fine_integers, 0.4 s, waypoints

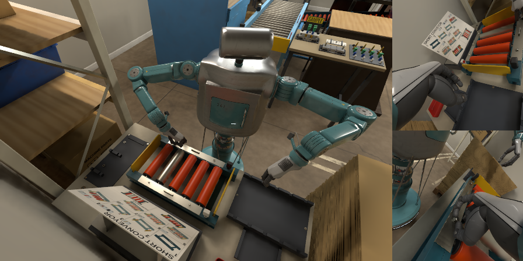R 323 -230 72, 1 1 -100, 18 98 1, 0, tips 9 36 106, 27 54 108, 7 44 72. L 479 240 247, 0 -1 -100, -71 70 -1, 20, tips 15 -29 125, 21 -64 125, 4 -64 125. Base. Camera 897 58 941, -62 -20 -76, -31 95 1
32253,-22990,7228,2761,31241,105,0,931,3598,10597,2659,5439,10803,666,4404,7153,47906,24045,24737,12063,-28999,129,2001,1494,-2906,12473,2127,-6387,12513,401,-6427,12541,0,0,0

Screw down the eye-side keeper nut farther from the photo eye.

32243,-22968,7221,2763,31239,100,0,1613,3906,10441,2266,5120,10610,664,4402,7163,47899,24062,24730,12063,-28999,131,1999,1483,-2862,12430,2129,-6380,12514,399,-6420,12544,-17,-3,-4
